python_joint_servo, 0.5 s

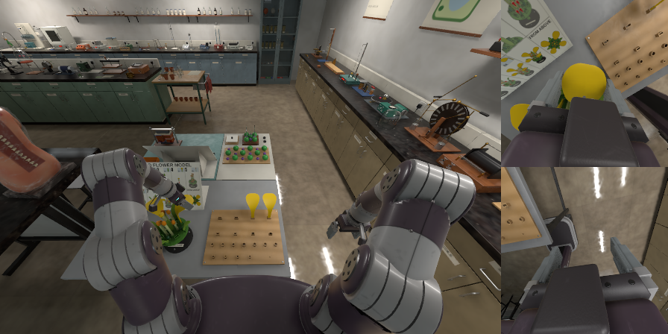R joints 36 7 43 103 0 27 -36, 315 -374 230, 0 0 -100, 0 -100 0, 94. L joints 25 29 26 92 33 31 -97, 477 311 225, 21 -21 -96, -70 -71 0, 77. Torso joints 835. Base. Camera 24 0 902, 71 0 -70, 0 -100 0
right.servo_j([0.631, 0.114, 0.758, 1.803, -0.001, 0.468, -0.630])
right.gripper.move(0.094)
left.servo_j([0.428, 0.512, 0.450, 1.601, 0.567, 0.539, -1.691])
left.gripper.move(0.077)
torso.move(0.835)
base.move(0.000, 0.000, 0.000)

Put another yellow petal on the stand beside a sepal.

left.servo_j([0.427, 0.532, 0.465, 1.588, 0.588, 0.521, -1.714])
left.gripper.move(0.067)
